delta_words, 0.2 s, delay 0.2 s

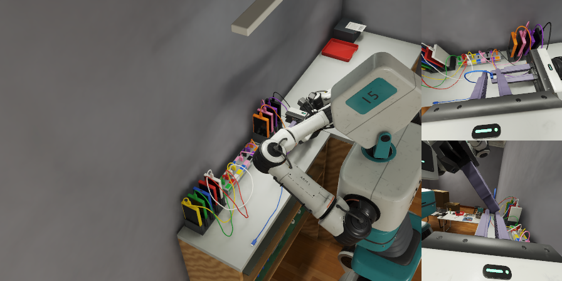R 144 1358 1249, -55 0 -83, -83 0 55, 15. L 139 1333 1243, -53 77 35, 55 0 83, 25. Base. Camera 1544, -8 72 69, 99 11 0

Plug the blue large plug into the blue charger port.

R right 0 close 15 L up 1 tipaway 0 close 25 B500500500
